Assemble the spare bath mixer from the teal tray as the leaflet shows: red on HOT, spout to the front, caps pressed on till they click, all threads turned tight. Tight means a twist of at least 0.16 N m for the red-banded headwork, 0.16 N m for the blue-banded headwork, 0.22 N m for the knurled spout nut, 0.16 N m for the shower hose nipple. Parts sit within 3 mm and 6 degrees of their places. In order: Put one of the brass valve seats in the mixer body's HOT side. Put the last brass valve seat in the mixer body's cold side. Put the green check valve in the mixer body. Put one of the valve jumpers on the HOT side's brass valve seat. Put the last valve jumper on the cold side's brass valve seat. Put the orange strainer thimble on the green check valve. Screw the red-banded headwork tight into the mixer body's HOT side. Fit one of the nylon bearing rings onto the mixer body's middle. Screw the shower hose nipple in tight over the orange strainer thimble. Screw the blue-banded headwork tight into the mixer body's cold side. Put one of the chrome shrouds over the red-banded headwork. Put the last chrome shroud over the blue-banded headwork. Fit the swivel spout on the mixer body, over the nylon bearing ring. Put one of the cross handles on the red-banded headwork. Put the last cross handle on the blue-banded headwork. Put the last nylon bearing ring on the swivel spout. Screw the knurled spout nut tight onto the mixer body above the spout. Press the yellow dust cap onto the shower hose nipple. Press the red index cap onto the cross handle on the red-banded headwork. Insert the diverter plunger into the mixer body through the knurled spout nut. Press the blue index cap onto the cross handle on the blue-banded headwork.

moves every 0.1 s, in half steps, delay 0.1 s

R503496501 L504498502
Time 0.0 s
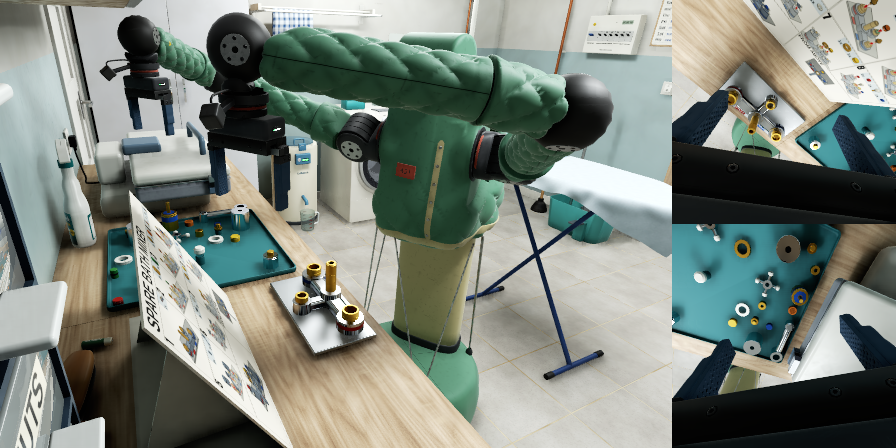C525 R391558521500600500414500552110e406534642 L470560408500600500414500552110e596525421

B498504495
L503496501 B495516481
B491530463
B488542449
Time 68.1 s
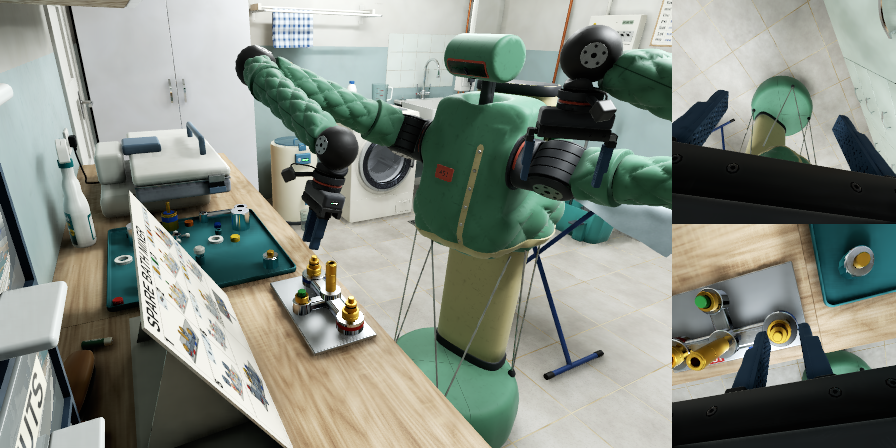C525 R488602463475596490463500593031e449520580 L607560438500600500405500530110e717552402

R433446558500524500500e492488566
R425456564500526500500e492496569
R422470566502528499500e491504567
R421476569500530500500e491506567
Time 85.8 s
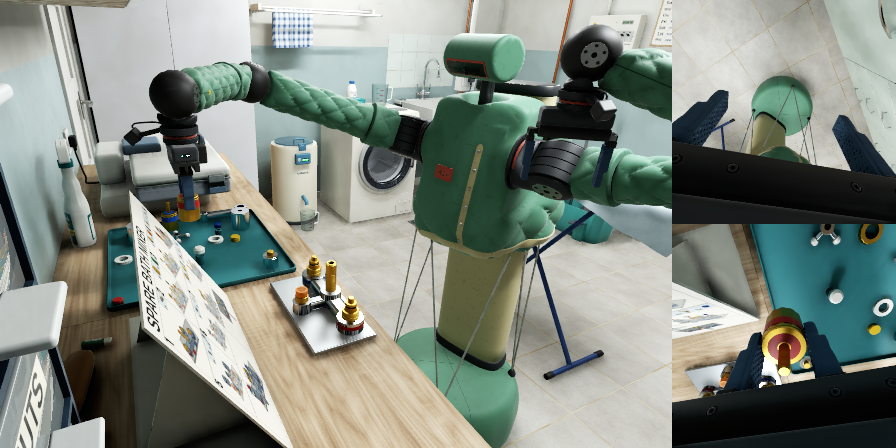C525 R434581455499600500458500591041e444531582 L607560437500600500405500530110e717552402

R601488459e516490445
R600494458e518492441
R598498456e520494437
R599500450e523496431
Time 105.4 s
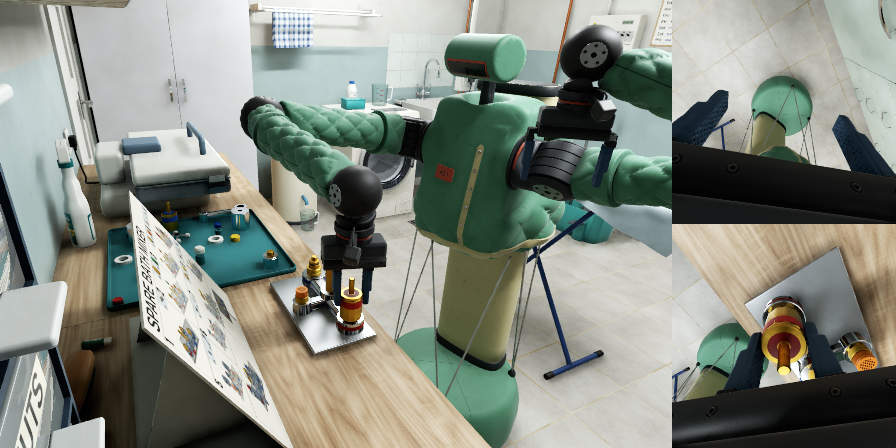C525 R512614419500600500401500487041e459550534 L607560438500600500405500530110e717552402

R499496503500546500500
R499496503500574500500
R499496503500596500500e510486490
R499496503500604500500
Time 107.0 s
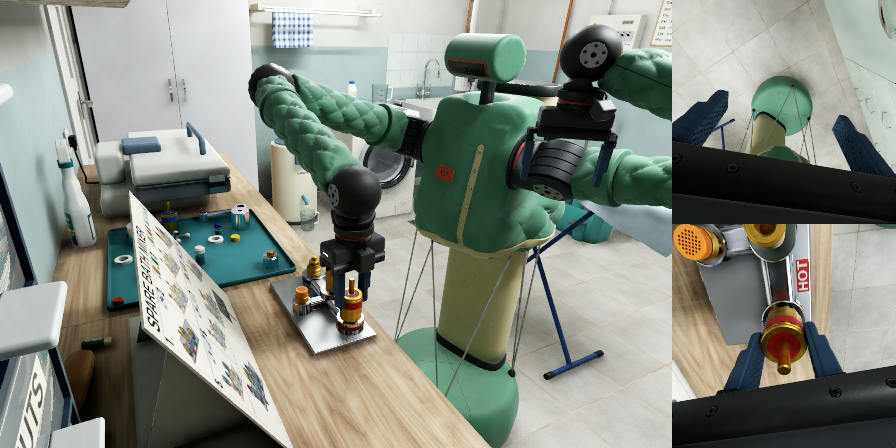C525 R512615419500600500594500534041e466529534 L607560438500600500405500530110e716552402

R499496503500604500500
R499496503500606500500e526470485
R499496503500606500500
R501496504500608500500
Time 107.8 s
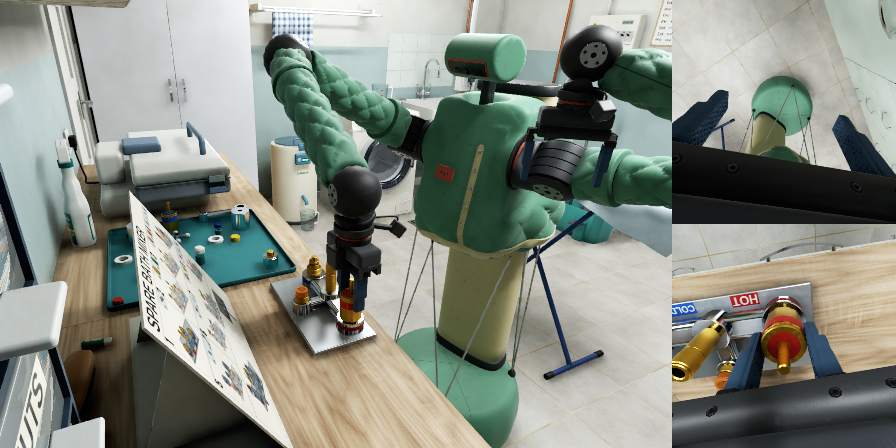C525 R512615419500600500532500405041e477512532 L607560438500600500405500530110e716552402

R499496503500606500500
R499496503501606502500e551464475
R499496503501600502500
R499496503501586502500
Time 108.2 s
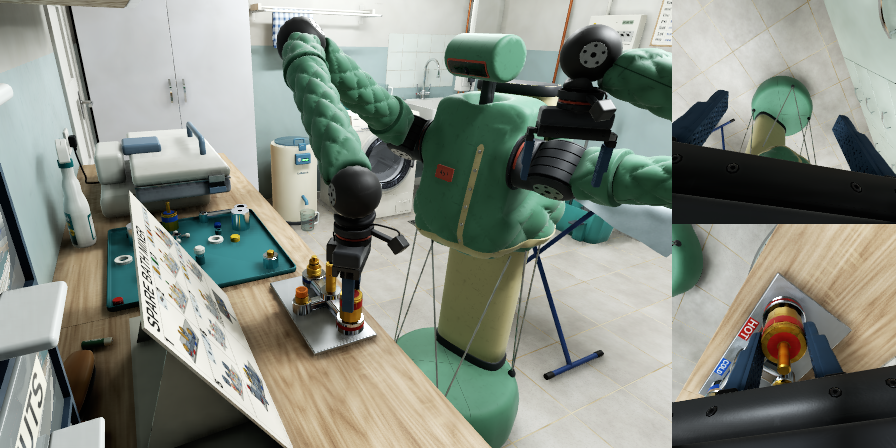C525 R512615419500600500455500411041e487502530 L607560438500600500405500530110e716552402

R499496503500560500500
R499496503500532500500
hold
hold
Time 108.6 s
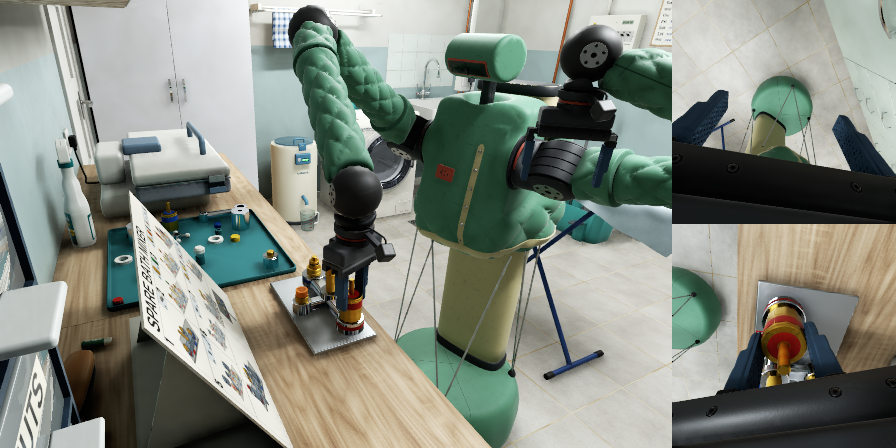C525 R512615419500600500431500427041e491498529 L607560437500600500405500530110e716552402

R499496503500500500510
R499496503500500500509
hold
hold
R502498503500496500500
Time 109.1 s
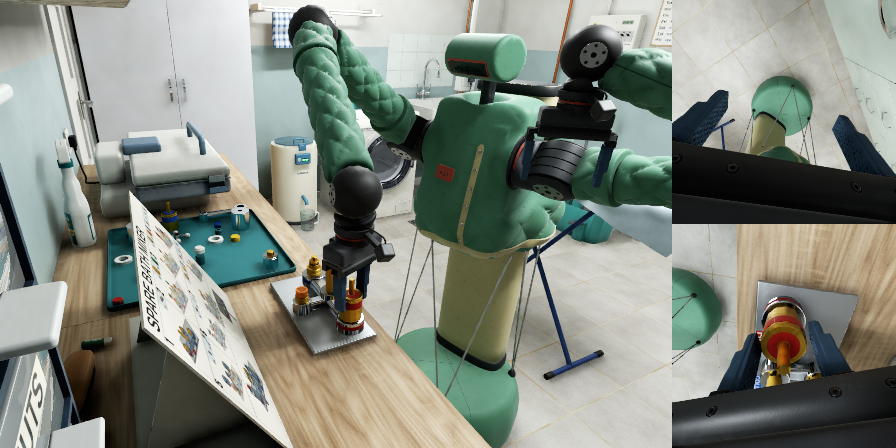C525 R512615419500600500431500427050e491498529 L607560438500600500405500530110e716552402

R502498503500476500500
R499496503500454500500
R498496504500428500500
R499498503500406500500
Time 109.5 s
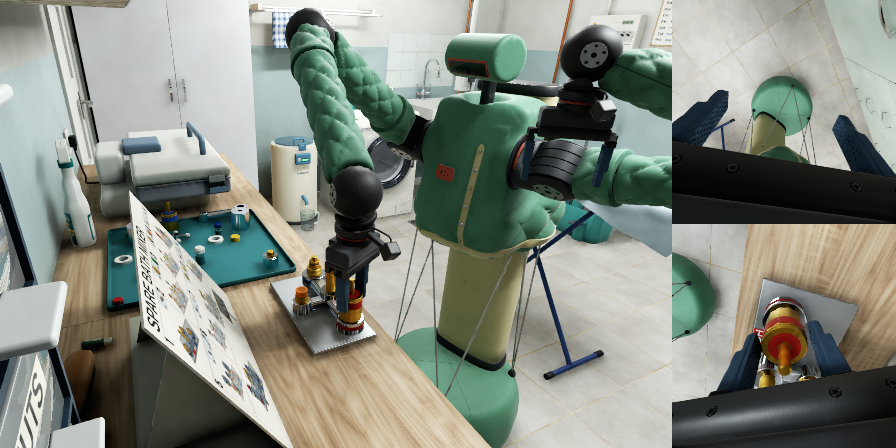C525 R512615419500600500451500413050e486502530 L607560438500600500405500530110e716552402

R499500503500394500500
R499498503500394500500e462554495
R502496503500394500500
R502496503500396500500
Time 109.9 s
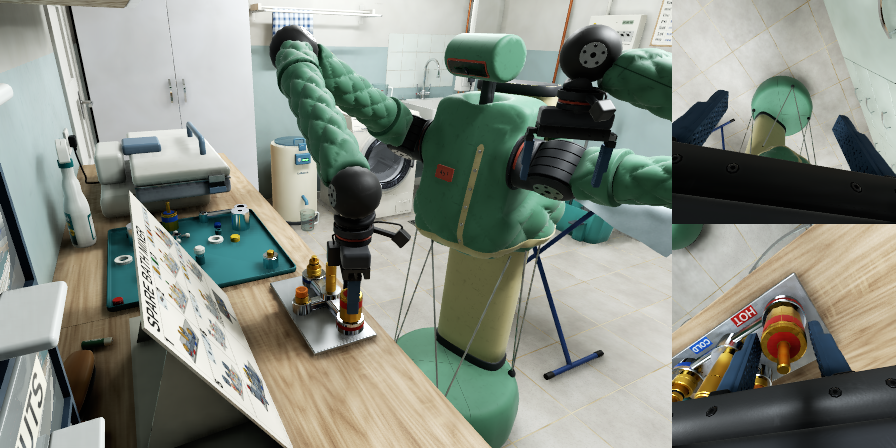C525 R512615419500600500527500404050e477512532 L606560438500600500405500530110e717552402

R502498503500394500500
R499498503498394501500
R499498503500394500500e478550493
R499498503500394500500
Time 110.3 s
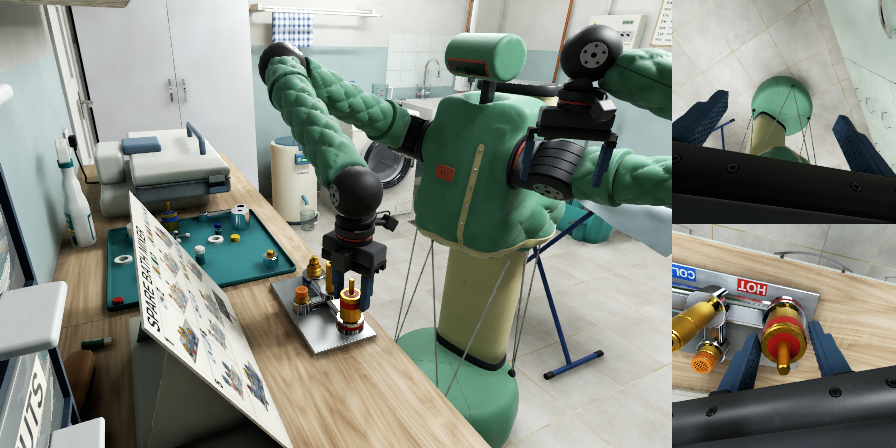C525 R512615419499600500588500452050e470522533 L606560438500600500405500530110e716552402

R501496502499394498500
R501496504500396500500e483546493
R499498503500394500500
R501496502500396500500e489542488
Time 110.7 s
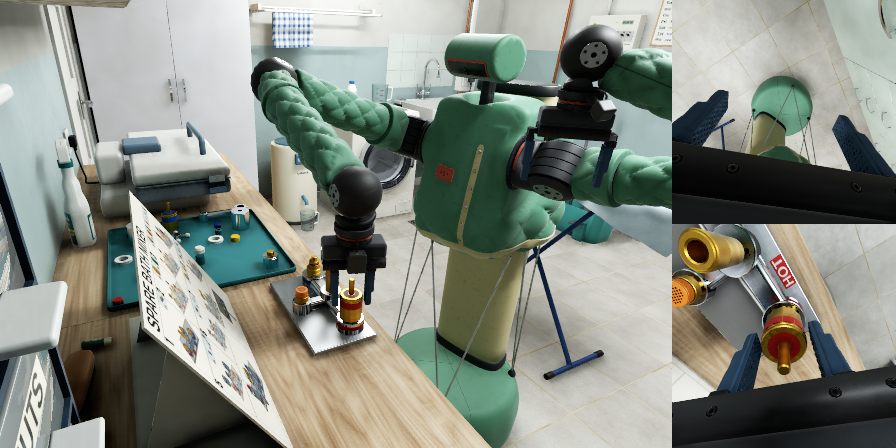C525 R512615419500600500595500531050e466530534 L606560438500600500405500530110e716552402

R499498503500396500500
R499498503500394500500
R501498504500396500500e492540488
R501496502500396500500
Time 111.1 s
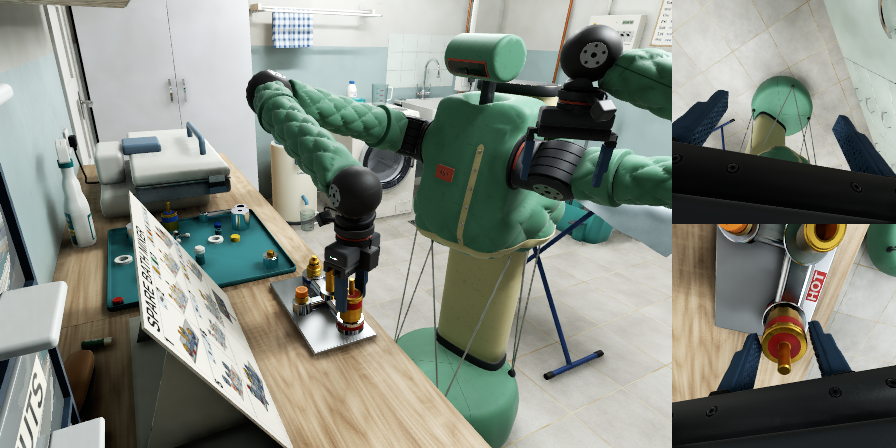C525 R512615419500600500545500589050e463537534 L607560438500600500405500530110e717552402

R501496502500394500500
R499498503500396500500e496534491
R501498504500394500500
R501496504500394500500
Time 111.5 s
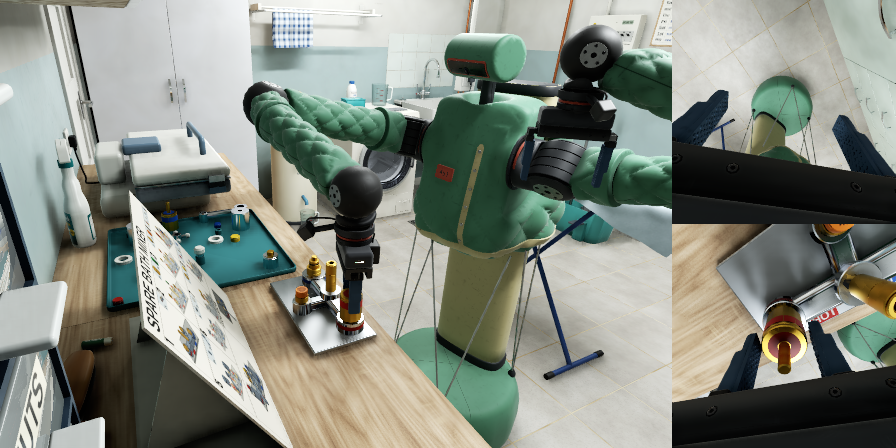C525 R512615419500600500477500597050e461541534 L607560438500600500405500530110e717552402

R499496503500394500500e499528488
R499498503500396500500
R501498502500394500500
R501498502500398500500
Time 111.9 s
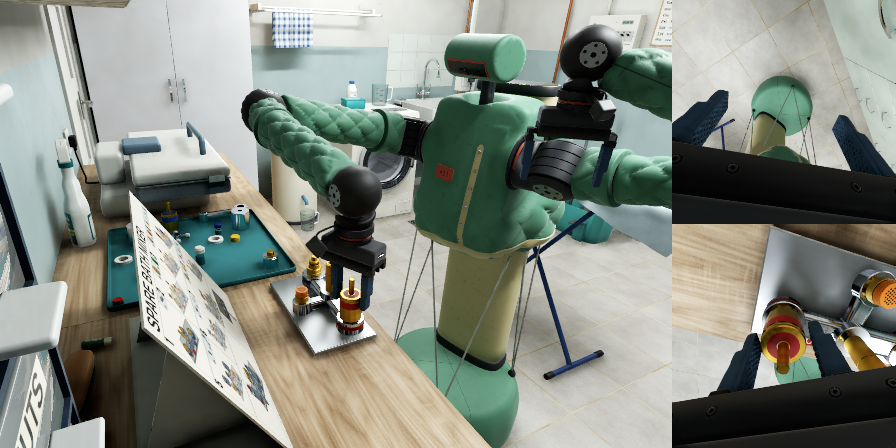C525 R512615419500600500409500542050e459548534 L607560438500600500405500530110e717552402

R499496503500416500500
R499498503500440500500e503514491
R502496503500468500500
R502496503
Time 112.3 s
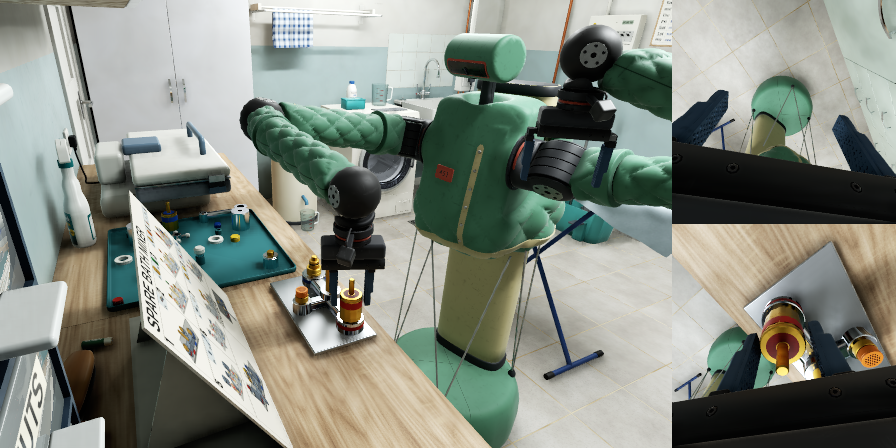C525 R512615419500600500401500488050e459550534 L606560438500600500405500530110e717552402

hold
R499496503500500500460
R499496503500500500460
R499496503498500501460
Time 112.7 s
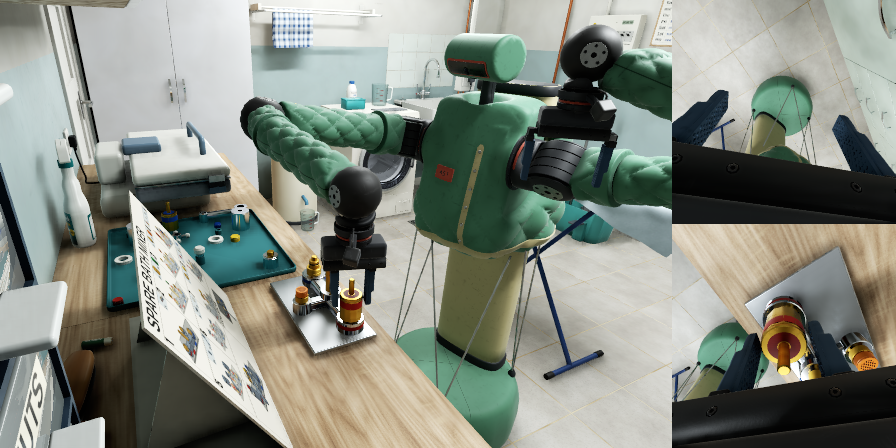C525 R512615419500600500401500486047e459550534 L607560438500600500405500530110e717552402

R499498503498502501460
R499498503500504500500
R499498503500522500500
R499498503500544500500
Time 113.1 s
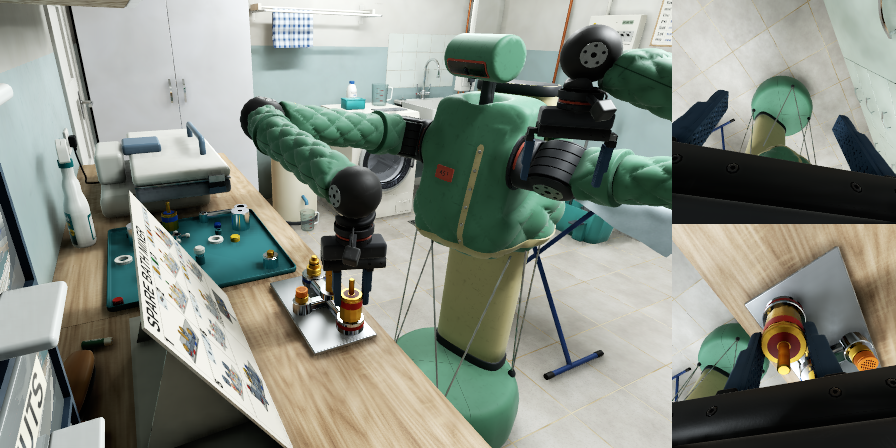C525 R512615419500600500401500489041e459550534 L607560438500600500405500530110e717552402

R499498503500570500500
R499498503500590500500
R499498503500598500500e510484490
R499498503500600500500
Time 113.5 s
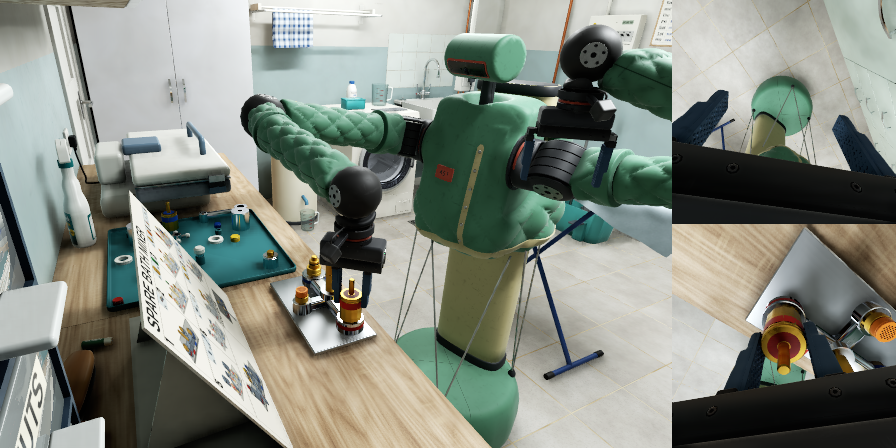C525 R512615419500600500411500545041e459547534 L607560438500600500405500530110e716552402

R499498503500602500500
R499498503500602500500
R499498503500600500500e514482488
R499498503500600500500
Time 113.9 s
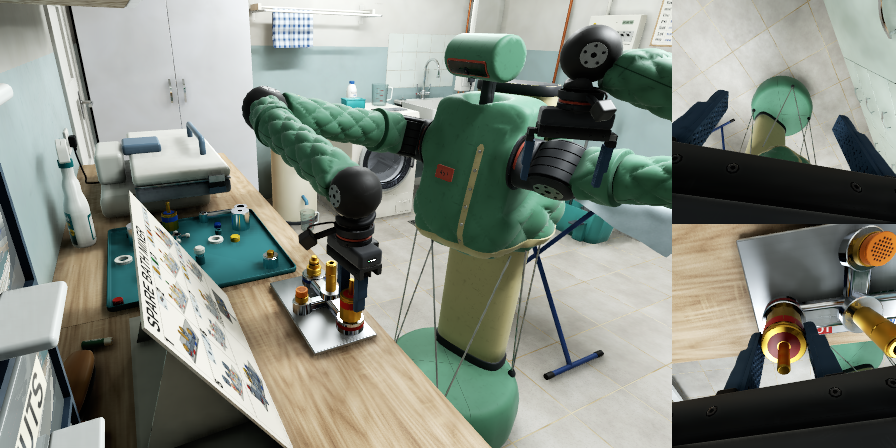C525 R512615419500600500467500594041e461542534 L607560438500600500405500530110e716552402

R499498503500598500500
R499498503500602500500e515480490
R499498503500602500500
R499498503501600502500
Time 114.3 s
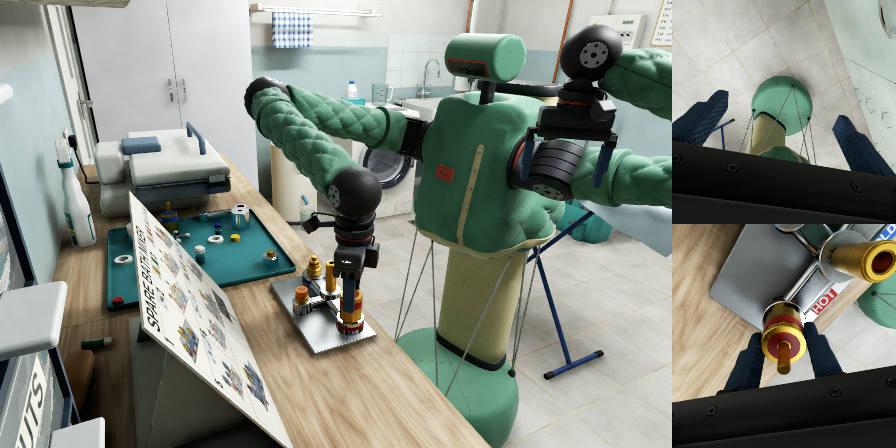C525 R512615419500600500533500594041e462537534 L607560438500600500405500530110e716552402

R499498503501600502500
R499498503500602500500e518476487
R499498503500602500500
R499498503500602500500
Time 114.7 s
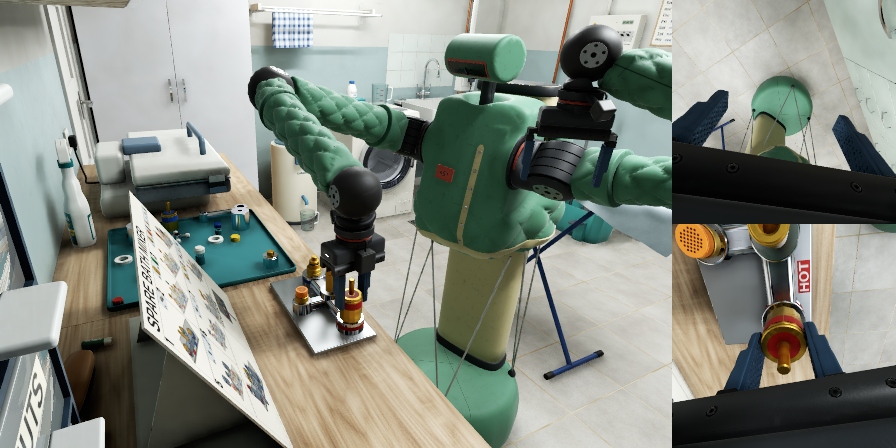C525 R512615419500600500593500537041e466529533 L606560438500600500405500530110e716552402

R501498504500600500500e523474487
R501498504500600500500
R499498503500584500500
R499498503500564500500
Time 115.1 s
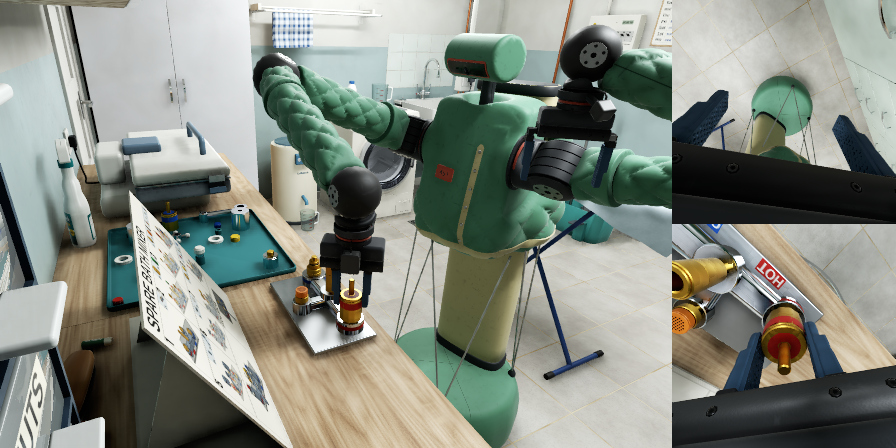C525 R512615419500600500595500467041e470523533 L607560437500600500405500530110e716552402

R499496503501542502500
R499496503500526500500
hold
hold
